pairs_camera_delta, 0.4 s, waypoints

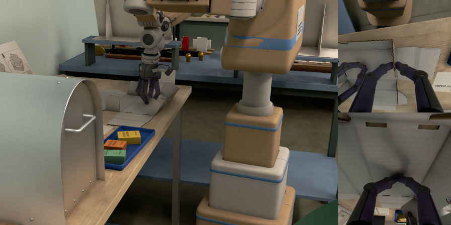R -90 -42 1818, -13 99 2, 95 13 -28, 0, tips 0 1 142, 0 12 143. L -78 -46 1686, -7 91 41, -32 37 -87, 0, tips 0 8 145, 0 -7 146. Base. Camera 580, 2 -94 -33

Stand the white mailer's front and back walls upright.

R: position x=+6 y=+10 z=+3 rotation rx=+0.1 ry=+0.1 rz=-0.8 thumb thumb_x=+0 thumb_y=+8 thumb_z=-3 index index_x=+0 index_y=-12 index_z=-5 | L: position x=-29 y=+19 z=+17 rotation rx=+1.2 ry=+0.0 rz=+0.2 grip=+1 thumb thumb_x=+0 thumb_y=-10 thumb_z=-5 index index_x=+0 index_y=+15 index_z=-8 | base forward=+0 left=+0 turn_left=+0.0
